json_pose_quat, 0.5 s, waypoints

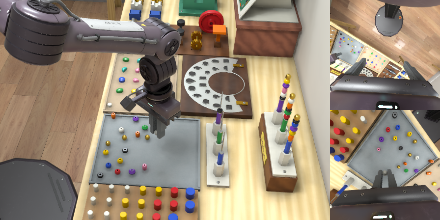R 422 -448 87, 1 0 -100, -33 94 0, 14. L 303 -52 413, 0 0 -100, 0 100 0, 110. Base. Camera 85 -1170 922, 32 65 -69, 90 -43 2
{"right": {"position": [0.422, -0.448, 0.087], "rotation": [0.004, -0.170, 0.985, -0.001], "gripper": 0.014}, "left": {"position": [0.303, -0.052, 0.413], "rotation": [0.000, 0.000, -1.000, -0.002], "gripper": 0.110}, "base": [0.000, 0.000, 0.000]}

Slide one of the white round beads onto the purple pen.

{"right": {"position": [0.591, -0.448, 0.189], "rotation": [0.001, -0.170, 0.985, 0.000], "gripper": 0.010}, "left": {"position": [0.304, -0.052, 0.413], "rotation": [0.001, 0.000, -1.000, -0.002]}}
